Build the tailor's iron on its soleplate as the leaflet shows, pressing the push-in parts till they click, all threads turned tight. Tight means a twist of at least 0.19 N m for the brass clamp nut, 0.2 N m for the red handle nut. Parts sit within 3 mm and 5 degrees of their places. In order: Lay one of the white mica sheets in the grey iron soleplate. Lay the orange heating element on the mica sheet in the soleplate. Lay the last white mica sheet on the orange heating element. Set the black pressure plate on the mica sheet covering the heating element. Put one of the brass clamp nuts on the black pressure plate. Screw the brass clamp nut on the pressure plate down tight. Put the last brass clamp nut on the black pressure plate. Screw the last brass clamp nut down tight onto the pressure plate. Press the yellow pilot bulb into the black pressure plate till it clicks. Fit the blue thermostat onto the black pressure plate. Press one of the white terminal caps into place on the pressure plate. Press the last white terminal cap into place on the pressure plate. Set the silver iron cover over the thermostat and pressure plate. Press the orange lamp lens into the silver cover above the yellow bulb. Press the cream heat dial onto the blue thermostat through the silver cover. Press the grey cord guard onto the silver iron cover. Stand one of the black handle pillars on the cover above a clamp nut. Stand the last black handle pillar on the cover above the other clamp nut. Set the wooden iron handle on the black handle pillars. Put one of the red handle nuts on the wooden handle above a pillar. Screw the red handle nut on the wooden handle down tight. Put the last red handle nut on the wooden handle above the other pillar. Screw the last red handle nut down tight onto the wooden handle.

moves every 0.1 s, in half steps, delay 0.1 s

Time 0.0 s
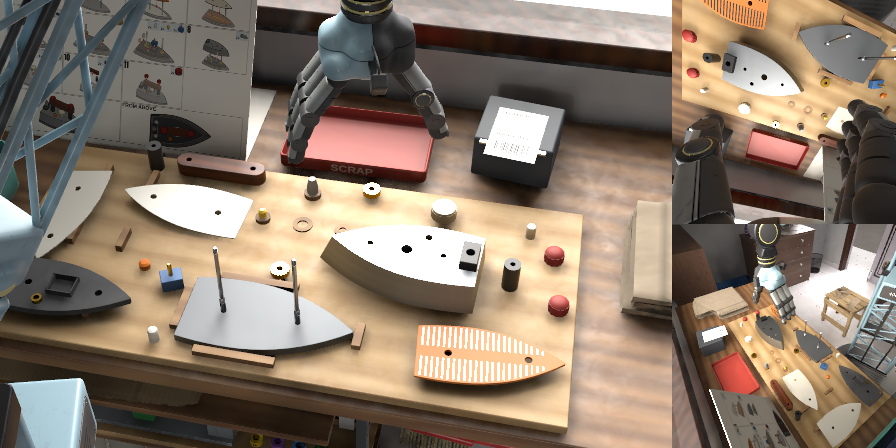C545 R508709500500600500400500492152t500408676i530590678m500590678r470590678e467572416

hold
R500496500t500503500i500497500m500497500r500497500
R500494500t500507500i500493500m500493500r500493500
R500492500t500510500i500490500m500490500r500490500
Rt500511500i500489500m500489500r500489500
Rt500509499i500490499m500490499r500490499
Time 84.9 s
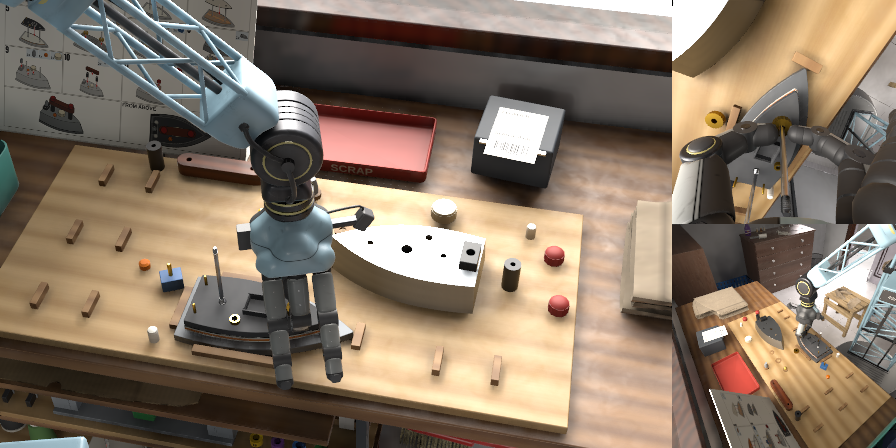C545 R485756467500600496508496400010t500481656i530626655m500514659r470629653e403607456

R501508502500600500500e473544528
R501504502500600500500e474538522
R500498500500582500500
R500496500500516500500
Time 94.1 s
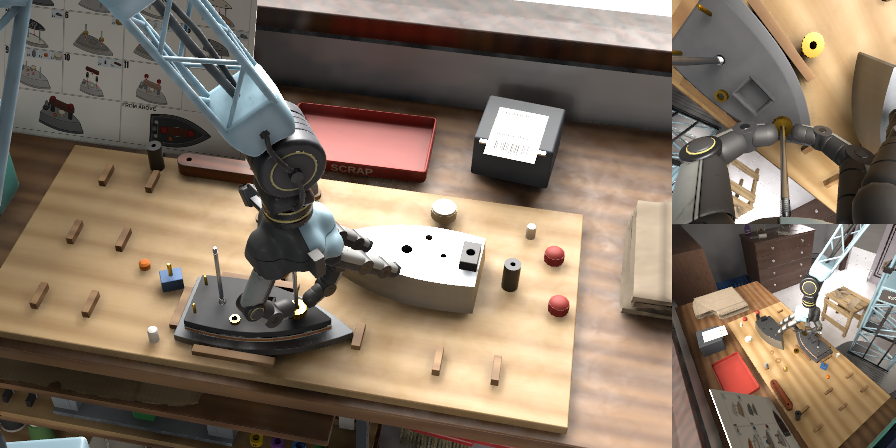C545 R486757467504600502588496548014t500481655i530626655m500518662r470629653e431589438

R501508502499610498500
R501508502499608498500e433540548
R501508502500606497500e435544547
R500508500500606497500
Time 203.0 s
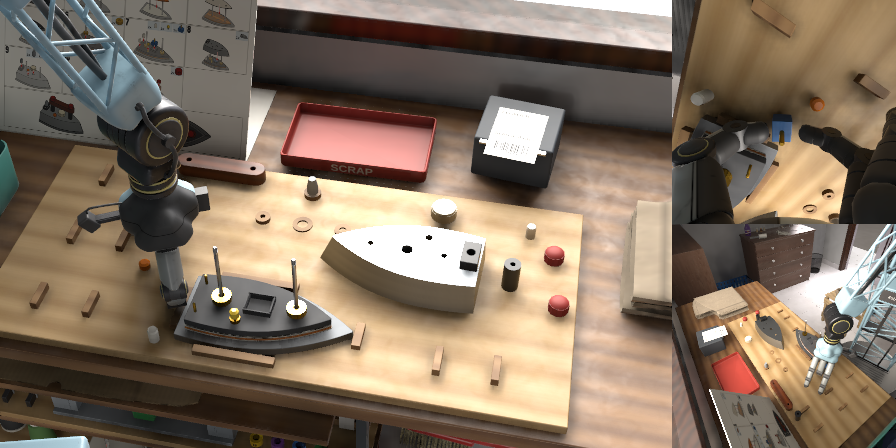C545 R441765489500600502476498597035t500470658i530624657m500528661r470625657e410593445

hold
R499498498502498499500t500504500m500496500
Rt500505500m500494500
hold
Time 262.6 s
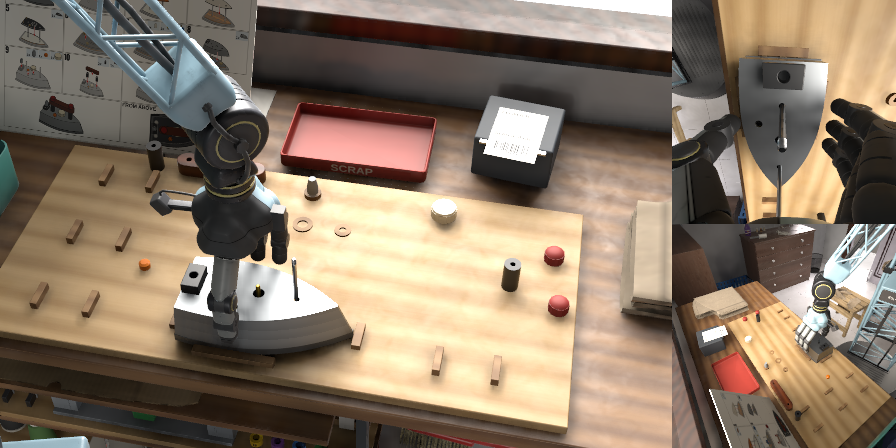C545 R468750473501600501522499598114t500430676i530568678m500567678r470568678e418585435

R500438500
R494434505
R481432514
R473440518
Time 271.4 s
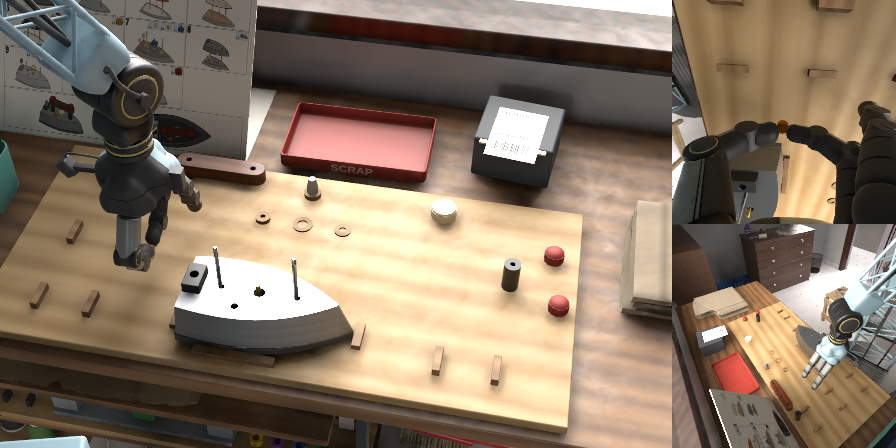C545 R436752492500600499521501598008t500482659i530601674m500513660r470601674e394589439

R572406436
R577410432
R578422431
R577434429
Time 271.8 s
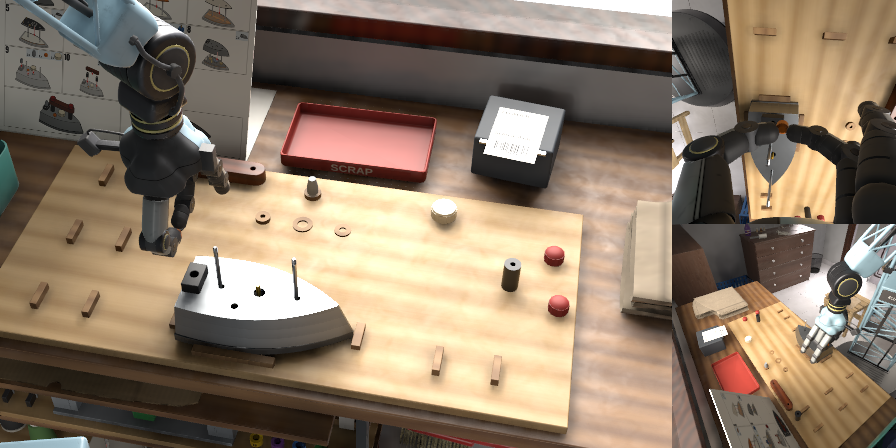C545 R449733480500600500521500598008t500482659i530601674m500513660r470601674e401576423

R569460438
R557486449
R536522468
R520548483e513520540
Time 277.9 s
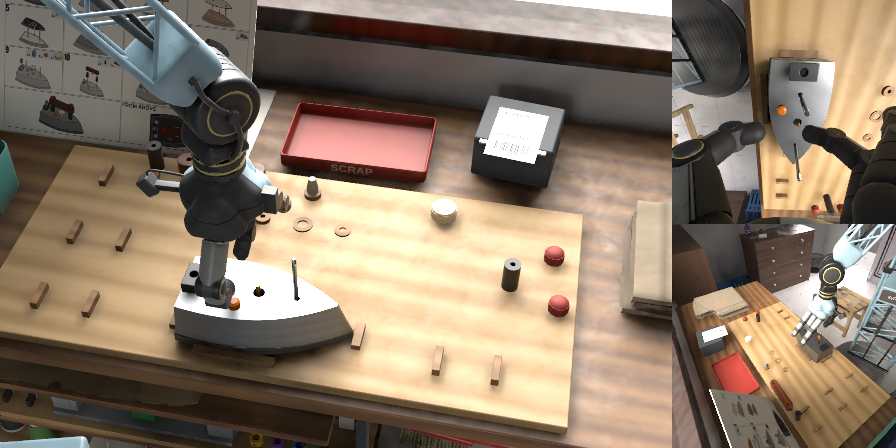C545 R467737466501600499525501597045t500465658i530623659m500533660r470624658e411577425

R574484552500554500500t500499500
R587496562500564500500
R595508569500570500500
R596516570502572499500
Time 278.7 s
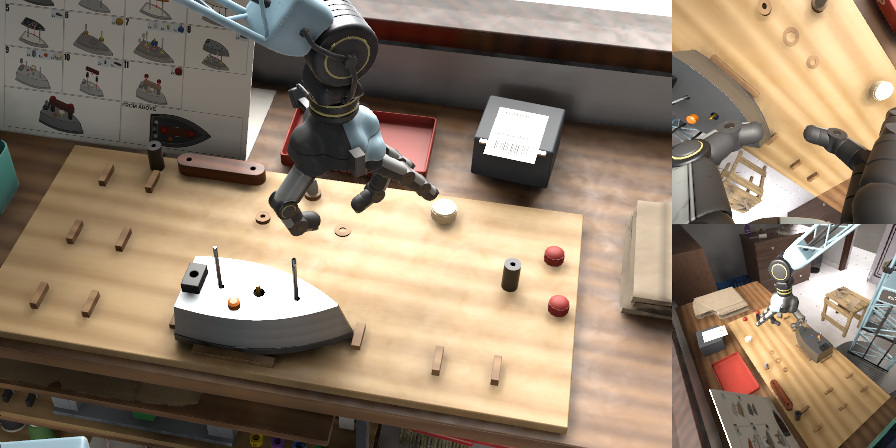C545 R501738491500600499591500541047t500463658i530624657m500534660r470624657e417598449

R593534567502570496500
R595534566500570497500
R593536570502570499500e553604553
R593538567503568498500
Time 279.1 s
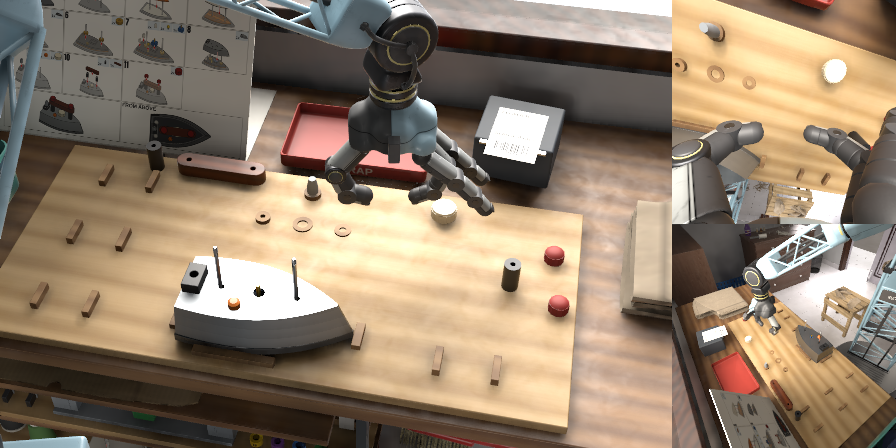C545 R519744505501600498600499493047t500463658i530624657m500534660r470624657e425617463

R583538560502562496500
R569534551502554496500
R551528537503538498500
R535522523503524498500
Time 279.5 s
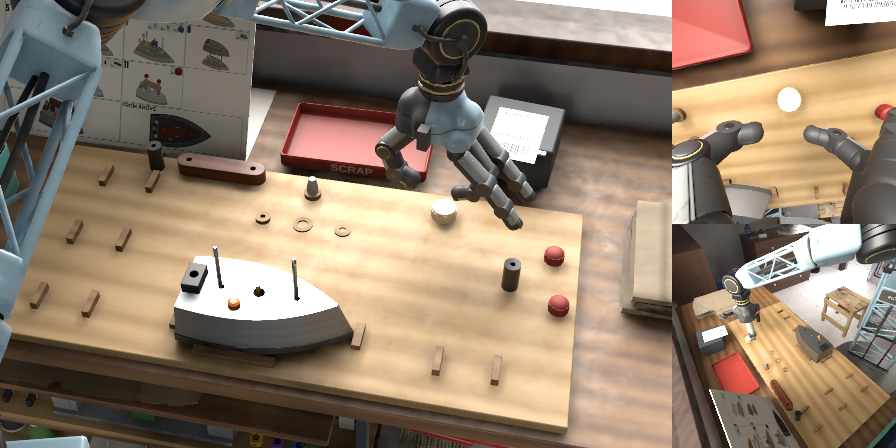C545 R535751517501600498588498453047t500463658i530624657m500534660r470624657e437637471

R517512512502512499500
hold
hold
hold
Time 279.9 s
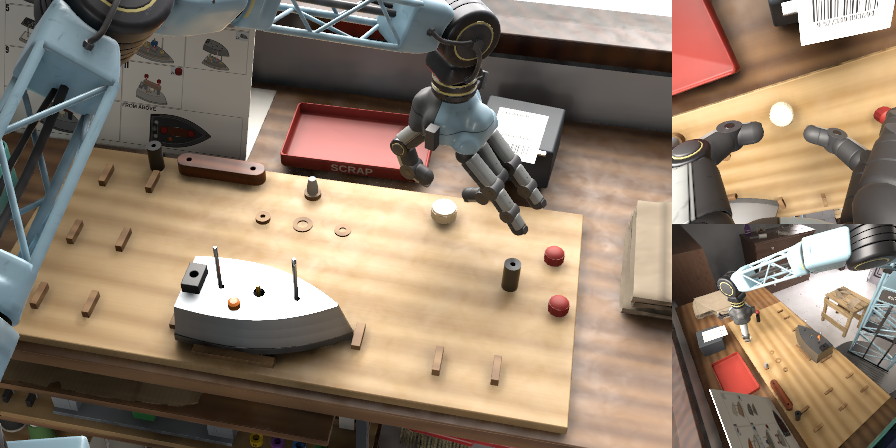C545 R538754519502600498584498446047t500463658i530624657m500534660r470624657e441643472

R500500500
R500502500
R500512500
R499526498502500499500
R499538498
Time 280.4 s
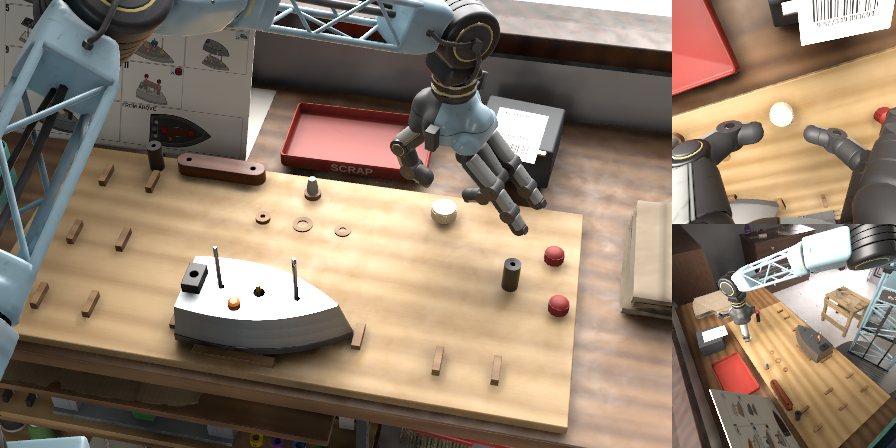C545 R538754519502600498585498447047t500463658i530624657m500534660r470624657e441643472

R499540498e499526508
R500532500
R500520500
R500508500
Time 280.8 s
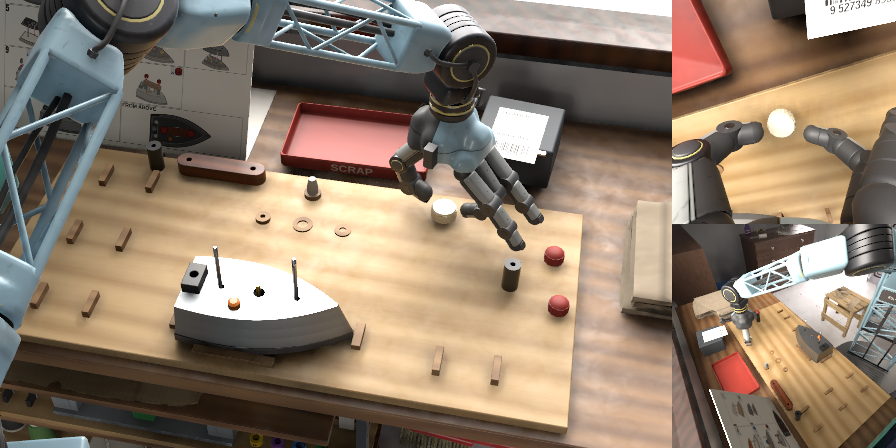C545 R538762519502600499584498447047t500463658i530624657m500534660r470624657e441647473

hold
hold
hold
Rt500501500m500498500
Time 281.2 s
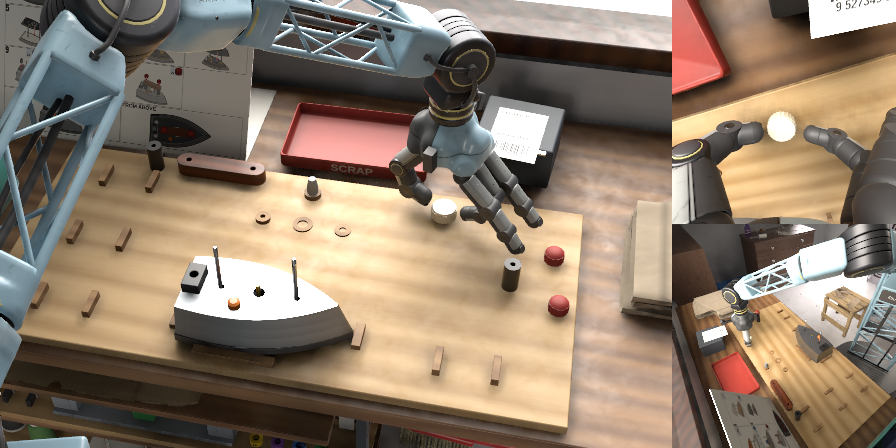C545 R538763519502600499584498447047t500463658i530624657m500534660r470624657e442648473

R500498500t500504500m500495500
hold
Rm500495500
Rt500504500m500495500
Rt500506500m500495500
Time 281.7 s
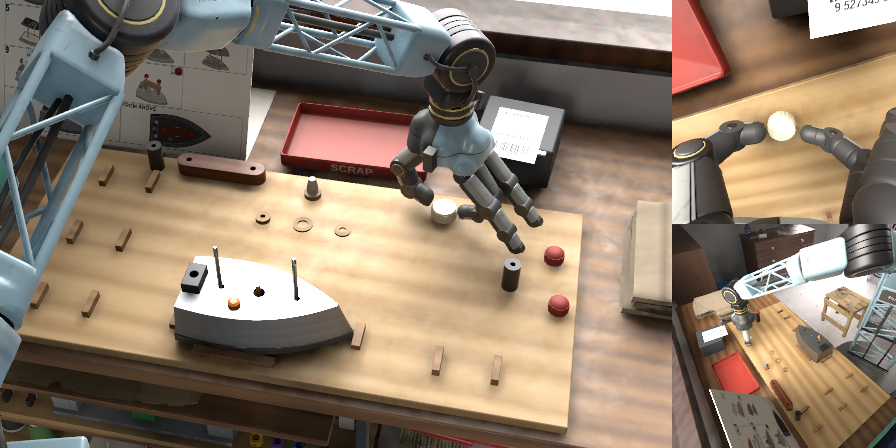C545 R538763519502600499584498447039t500467658i530624657m500529660r470624657e441648473

Rt500505500m500495500
Rt500504500m500495500
Rt500503500m500495500
Rt500500499m500498499
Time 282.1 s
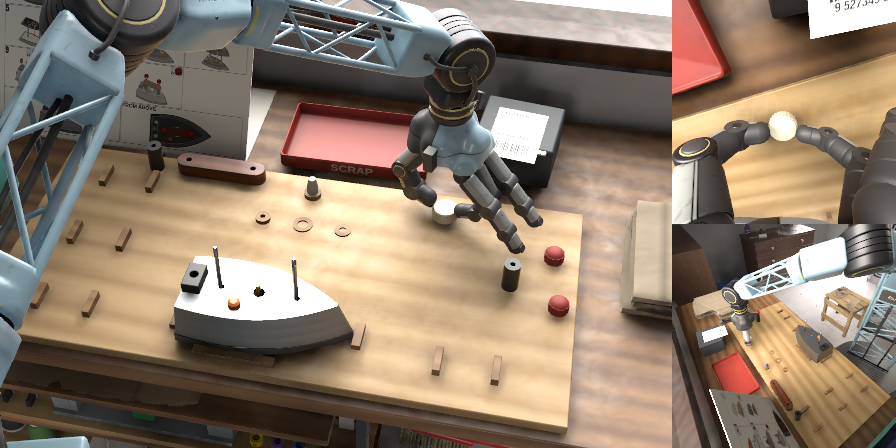C545 R538763519502600499584498447030t500471658i530624657m500524660r470624657e441648473

Rt500502498i500498502m500494497r500497503
Rt500504497i500493506m500491495r500493506
Rt500505497i500492507r500493506
Rt500507498i500491507m500489496r500492506
Rt500507497i500492506r500492506
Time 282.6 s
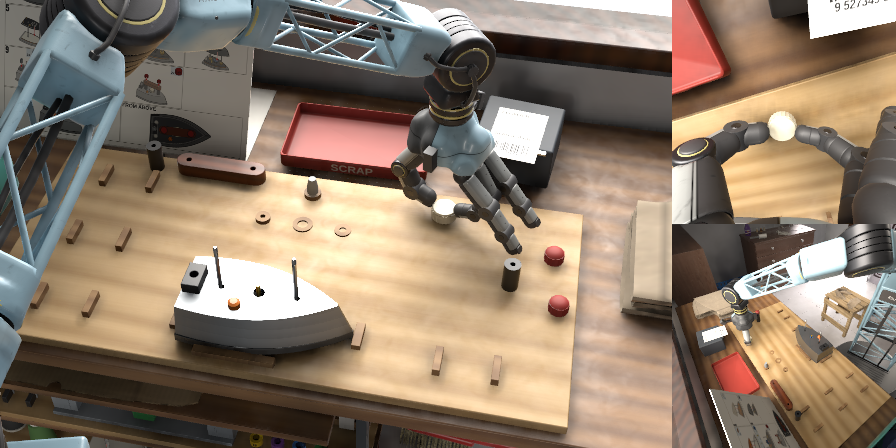C545 R538763519502600499584498447029t500470658i530619662m500523660r470619661e441648473

Ri500492506r500492506
R500496500i500492505r500492505
R500488500i500493504r500492505
R498476497i500497502r500492505
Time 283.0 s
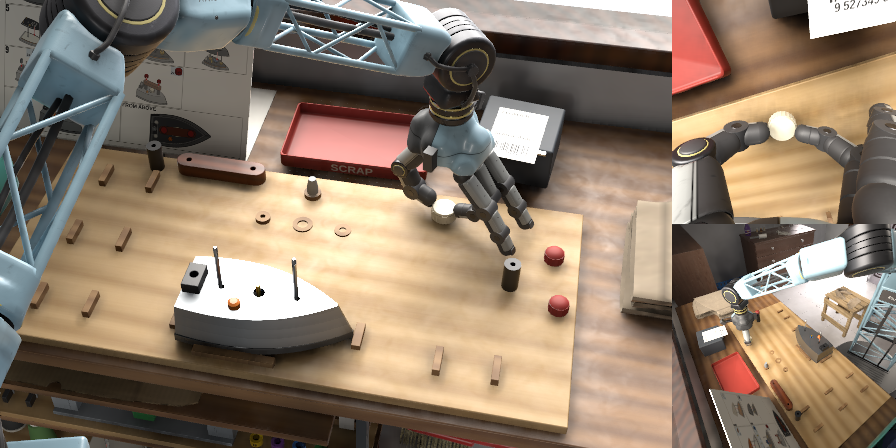C545 R538763519502600499584498447029t500471658i530610669m500523661r470610668e441648473

R492468493500502500500i500495503r500492505
R479456486500506500500i500494503r500492504
R464444475500508500500i500496502r500494503
R442436456498512501500i500497501r500495502
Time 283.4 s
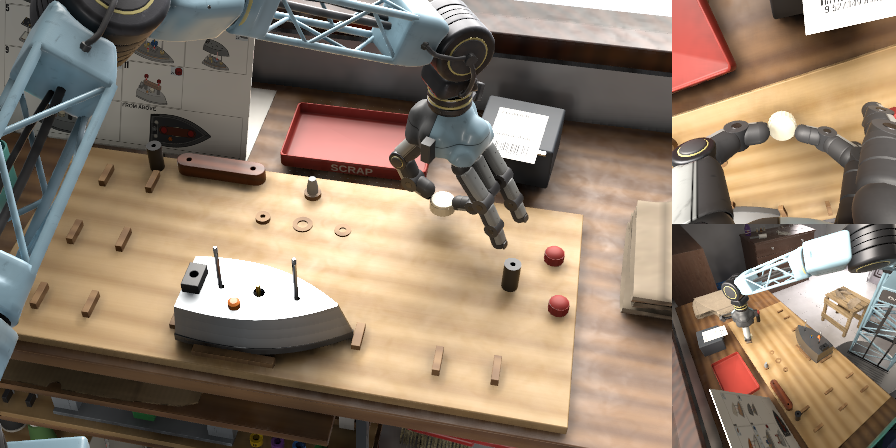C545 R537757518502600499584498445029t500471658i530603673m500523661r470601674e439643472

R422432444498518501500i500497501r500496502e417422483
R409436433498522501500e403422478
R404442430498522501500i500495502m500489495e401424472
R403448425498522501500e405426467
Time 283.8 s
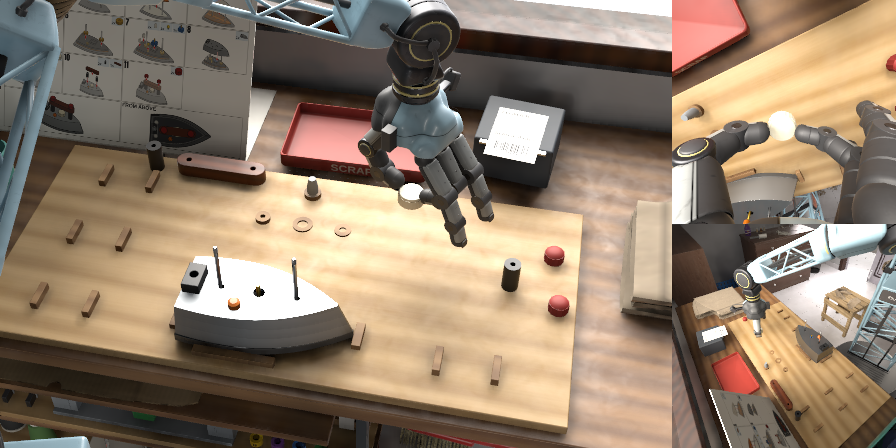C545 R523744507502600499577498436029t500471658i530599675m500523661r470595676e424627468

R401454425498522501500e404430462
R398460424497524500500
R395466424496524501500
R396472423497524502500
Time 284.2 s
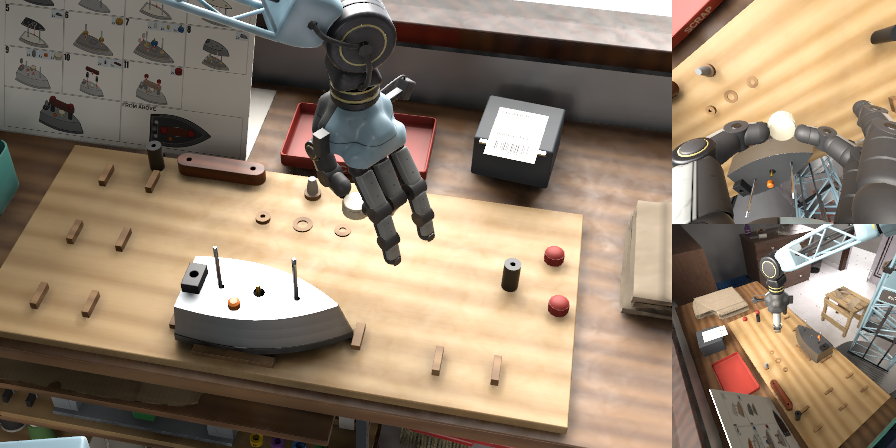C545 R503735492502600500566499425029t500471658i530595676m500523661r470595676e404612460

R396478423498524501500e410452448
R403488428498522501500e414464452
R412500436497520500500
R437514453497514502500
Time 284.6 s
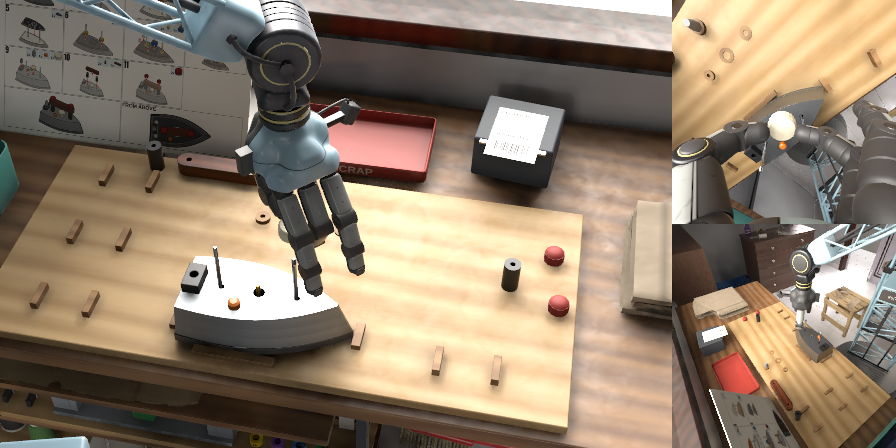C545 R483730477501600500553499415029t500471658i530595676m500523661r470595676e387602449

R461526469497508502500
R482524486498504501500
hold
R499502498
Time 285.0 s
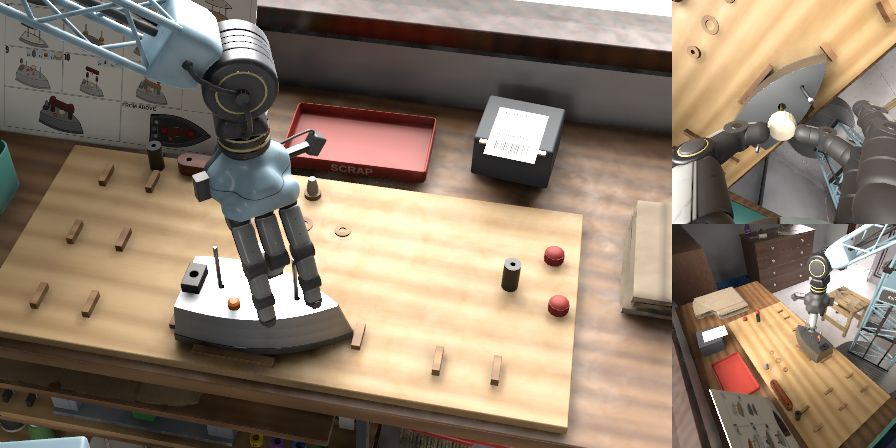C545 R473734470501600499547498412029t500471658i530595676m500523661r470595676e380600446

hold
hold
R500510500
R502524499
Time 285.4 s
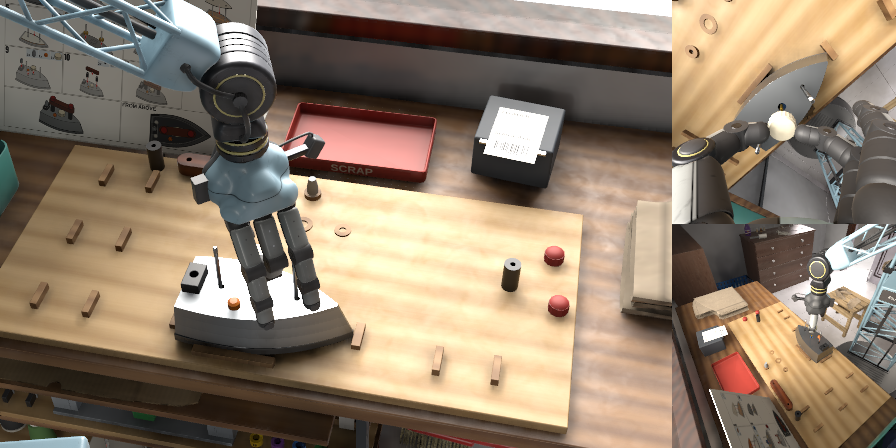C545 R473735470501600498546498411029t500471658i530595676m500523661r470595676e380600446

R503540500497500500500
R501548502
R500542503e505526524
R500530500e502518516
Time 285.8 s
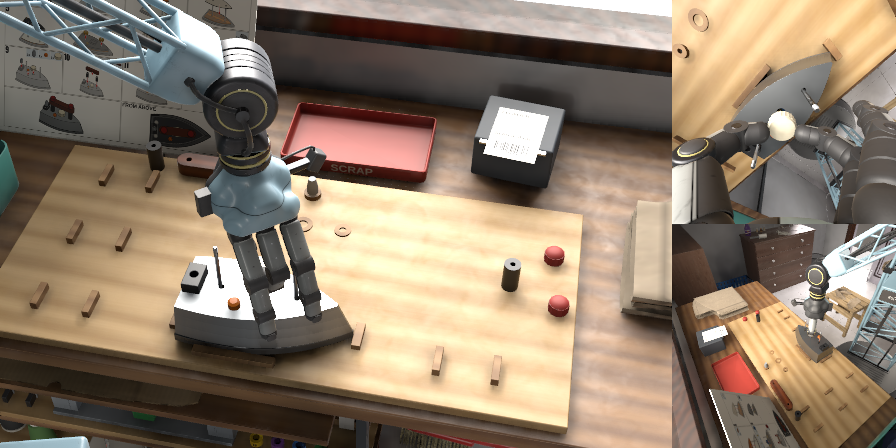C545 R473742470501600497547497412029t500471658i530595676m500523661r470595676e382604450

R499518498
R499510498
R500506500
hold
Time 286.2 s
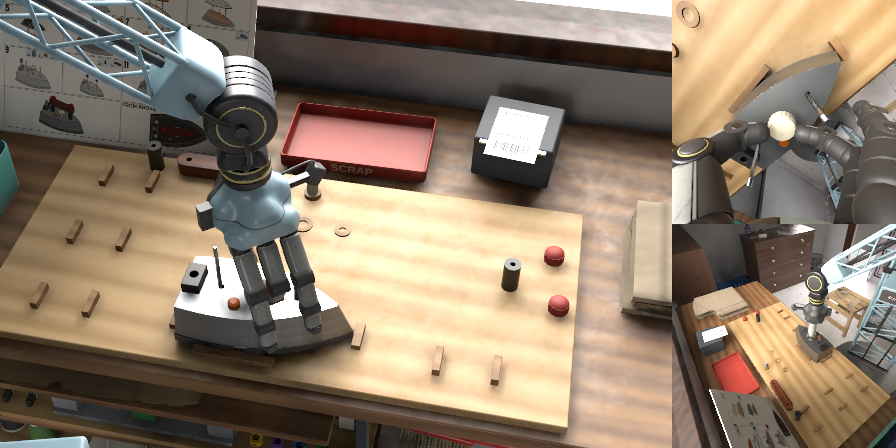C545 R473746470501600497547497412029t500471658i530595676m500523661r470595676e383607452

R500500500
hold
hold
R500506500
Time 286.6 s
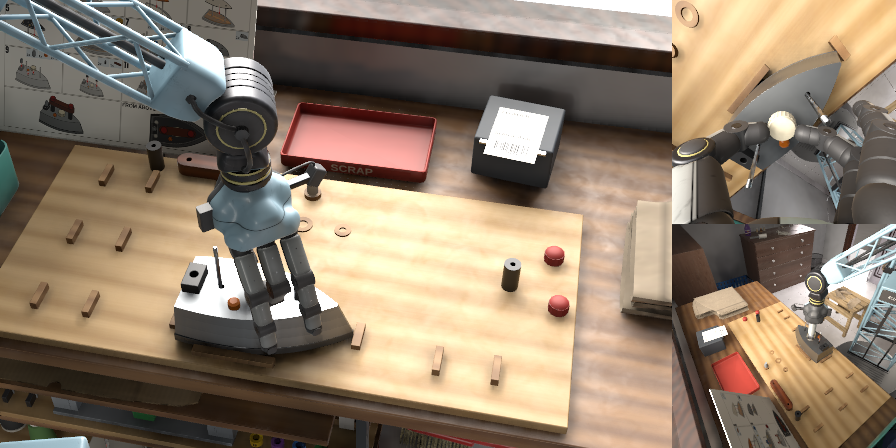C545 R473747470501600497547497412029t500471658i530595676m500523661r470595676e383607453

R500512500
R500514500
R500510500
hold
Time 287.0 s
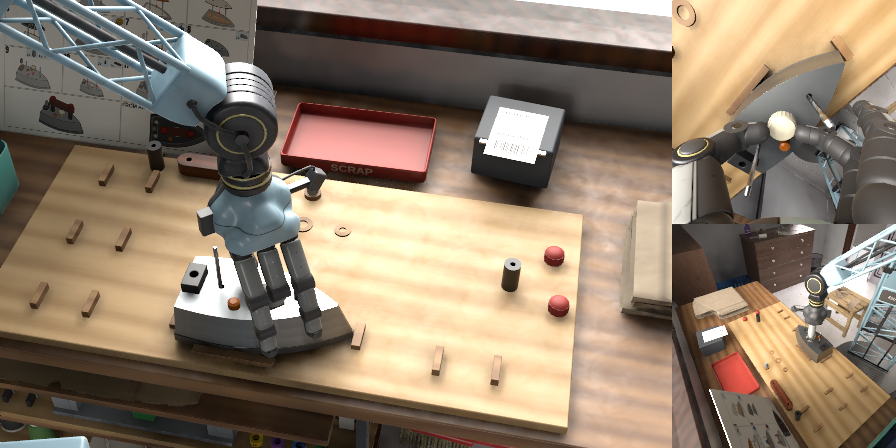C545 R473749470501600497546497411029t500471658i530595676m500523661r470595676e383608453

hold
Rt500509497i500501499m500486492r500502499
R502502499t500515494i500504498m500476486r500505497
R502504499t500521490i500503499m500468479r500504498
R500506500t500521489i500501500m500468479r500501500
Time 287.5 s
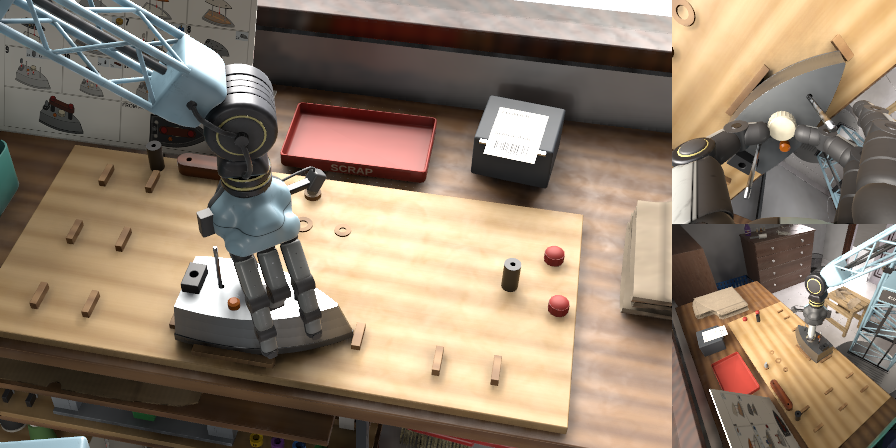C545 R473749470501600497546497412029t500471658i530596675m500523660r470596676e383608454

R500512500t500522489i500498501m500467479r500498501
R499518498i500497501r500497501
R499522498r500497501
R499526498
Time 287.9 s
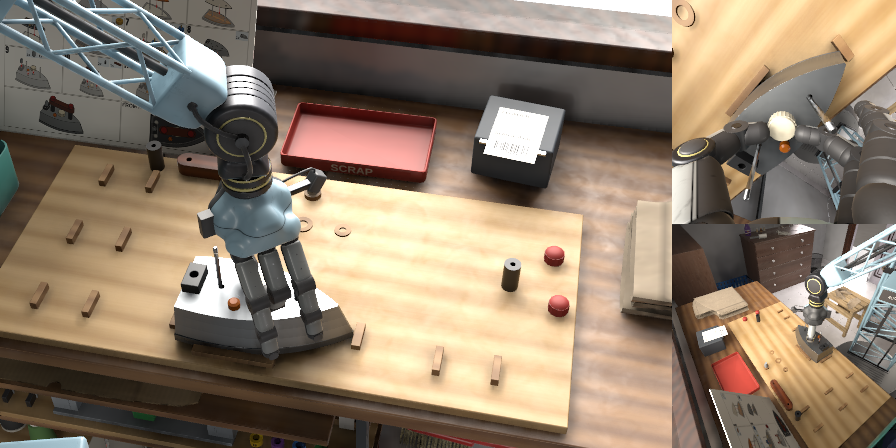C545 R473749470501600498546498411029t500471658i530596675m500523660r470596676e384608454

R499526498499500498500
R499528498
hold
hold
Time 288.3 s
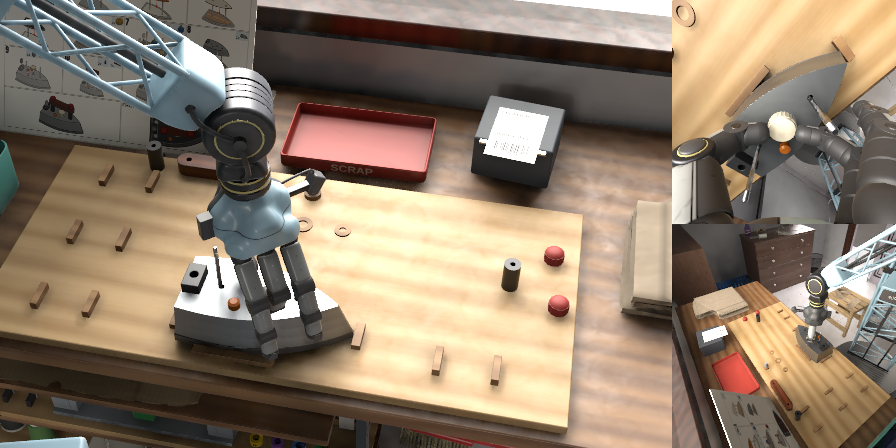C545 R473750470502600499547498412030t500471657i530595676m500524659r470595676e384608454

hold
R500516500i500499501m500467482
R500506500
R500500500
R500496500
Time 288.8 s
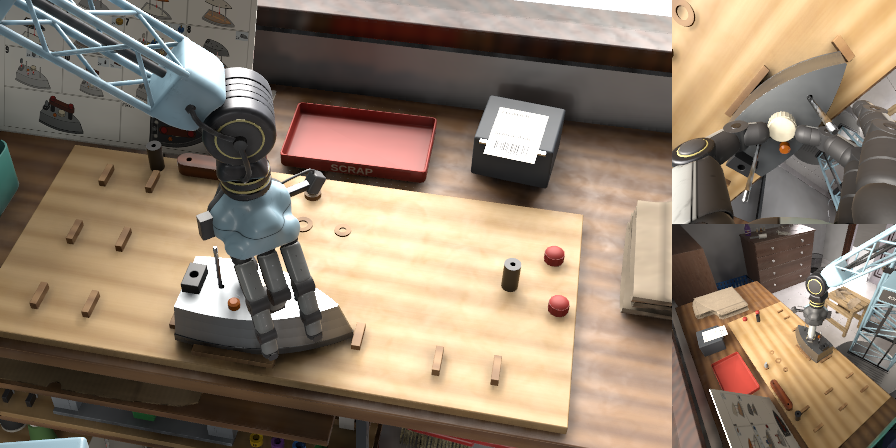C545 R473749470502600498547498412029t500471658i530595676m500523659r470595676e384608453

R500492500t500522488m500467479
R500490500
hold
R500496500
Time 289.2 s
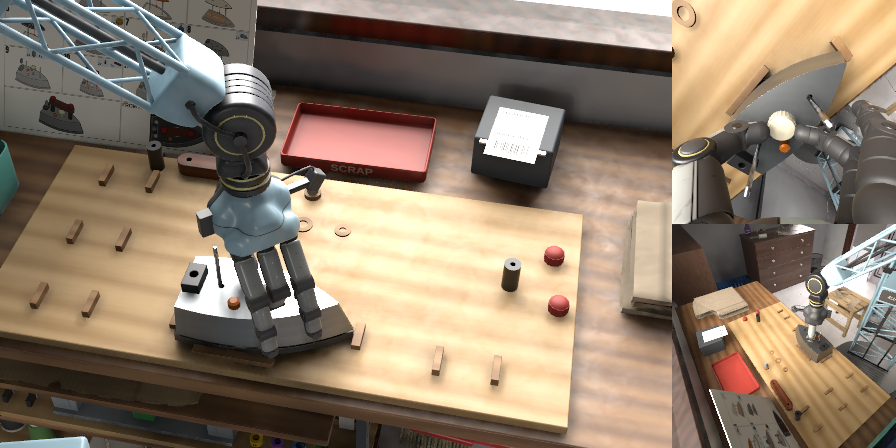C545 R473748470502600498547497412029t500471659i530594677m500523661r470595676e383607453

hold
hold
R500502500t500512494m500482491e498506504
R500506500t500500499m500499500e499508506
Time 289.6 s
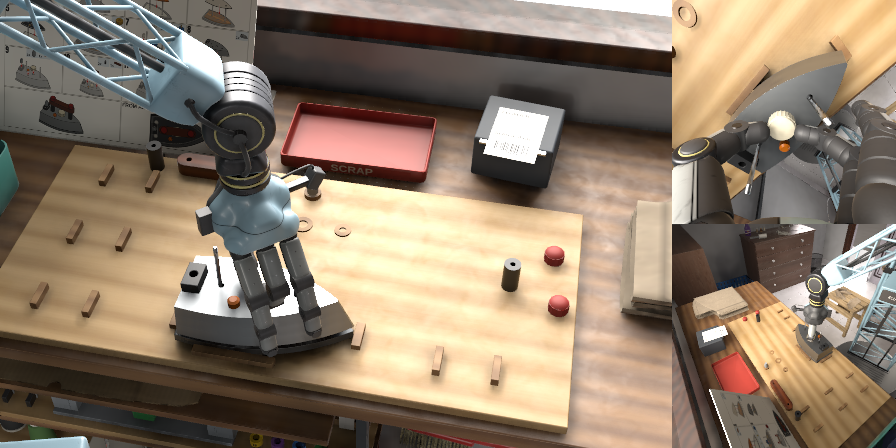C545 R473748470502600498546497412029t500471659i530594677m500523661r470595676e383607453

R500506500t500499500m500501500e501506504
Rt500499500e501502502
Rt500498500m500502500
R500498500t500498500
R500490500t500496500i500511494m500506500r500511494
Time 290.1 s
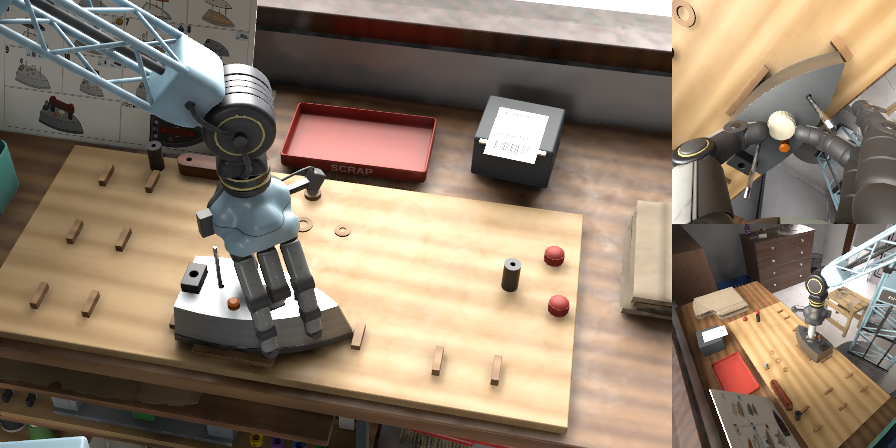C545 R473749470502600498546497412030t500470659i530594677m500523661r470595676e383608454

R500478500t500495499i500519490m500508499r500517491
R499464498t500497499i500524485r500517490
R500448500i500516489r500516490
R500426500r500514490e482466466
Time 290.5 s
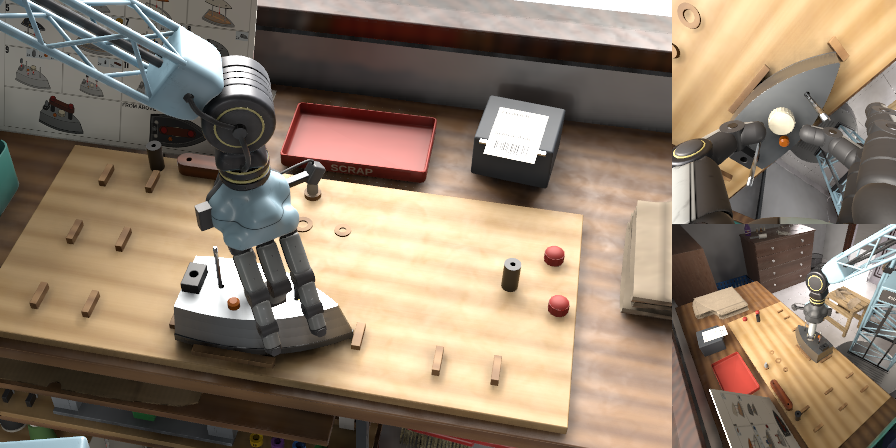C545 R473745470502600498546497411041t500466658i530613667m500530660r470609669e382606451

R501410502r500511492e477462460
R501412504t500501500i500506495r500506495e480466460
R504426509498498501500i500506495e487474470
R509450528498492501500e499490488
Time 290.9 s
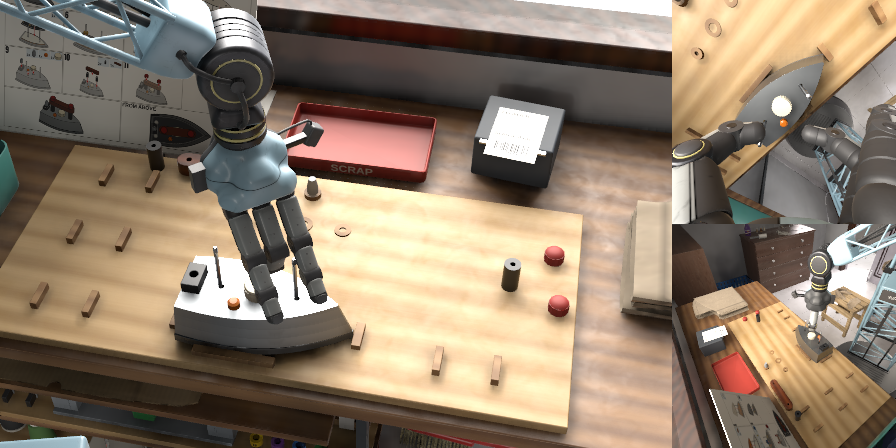C545 R473729470502600498546497411043t500466658i530615665m500532660r470623659e378598444

R514474552500486500500r500501499e512504509
R522502579501480502500i500505496e527524532
R529524598501476502500
R533542610501474502500i500505496
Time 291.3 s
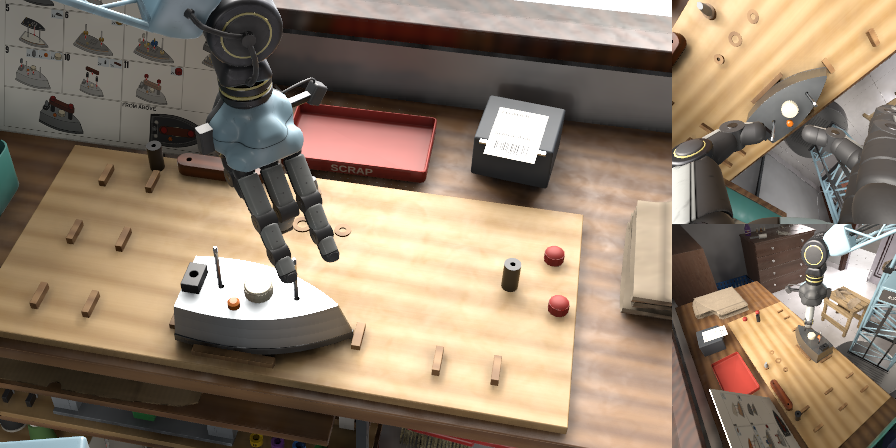C545 R476722479502600498554497416042t500466658i530617664m500532660r470624658e379598444

R532554616501472502500i500505495r500502498
R531562614503472500500i500504496e553568563
R533566613503474500500e551572561
R530570610504474502500i500503497e553576557
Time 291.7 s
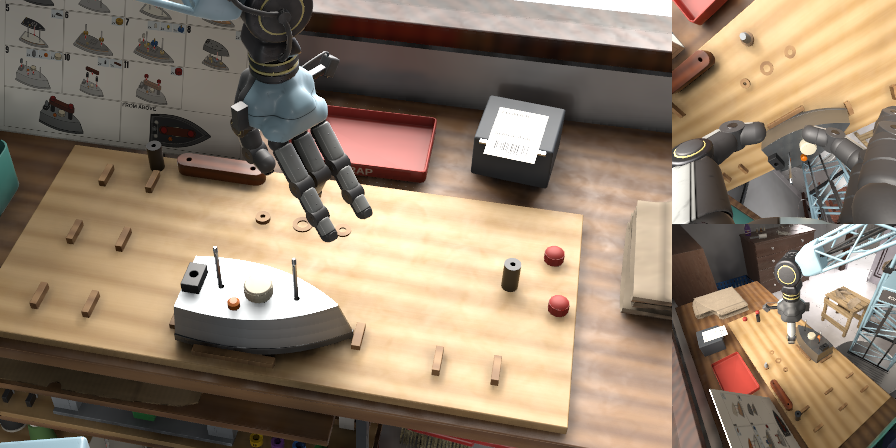C545 R482732502501600497569497427042t500466658i530621661m500532660r470623659e389610457

R530572605504474502500
R527572595504476502500
R523564580504480499500i500503497
R516552558504486499500
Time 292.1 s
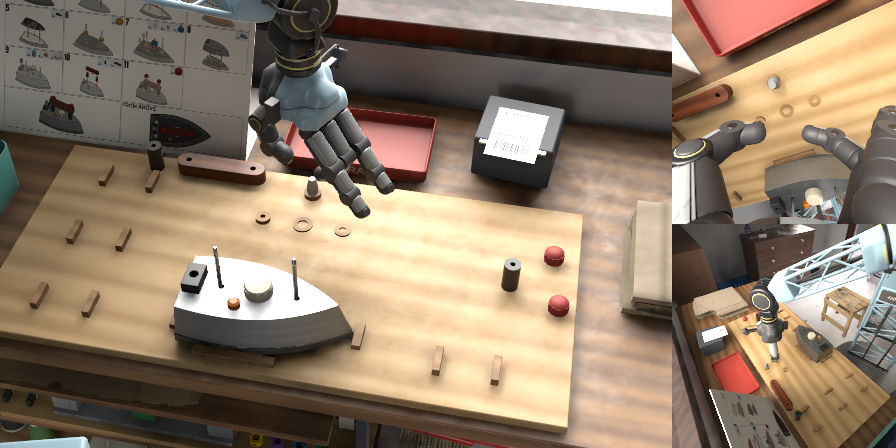C545 R488746523500600498580499441042t500466658i530619662m500532660r470623659e400626468

R509540536503492500500i500503497
R505522516i500506494
hold
hold
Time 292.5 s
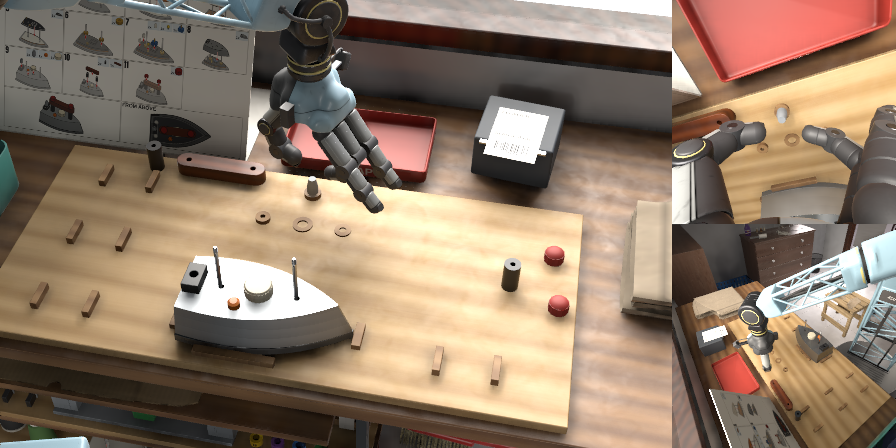C545 R490754531500600498584499446042t500466658i530618663m500532660r470623659e406634472

R500500500502500499500
hold
hold
R500506500t500504500m500496500r500502498
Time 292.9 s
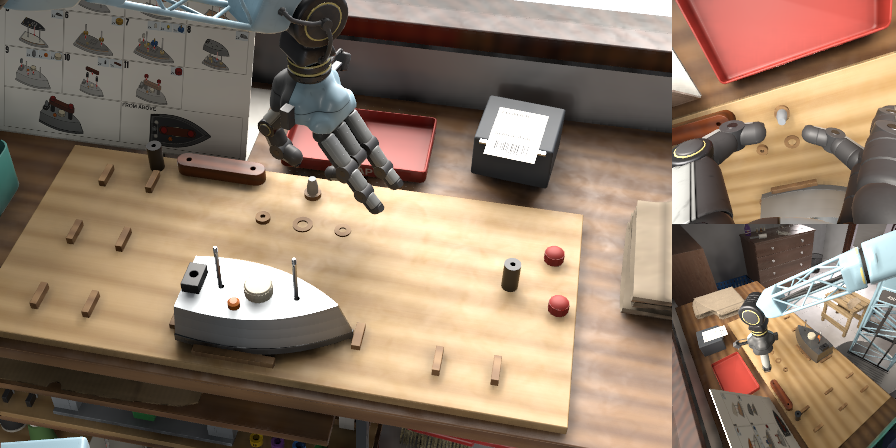C545 R490754532500600499584499446042t500466658i530619662m500532660r470623659e405634472

R500512500t500506500m500495500
R499522498m500495500
R499528498t500504500m500495500e496518508
R500530500t500503500m500495500
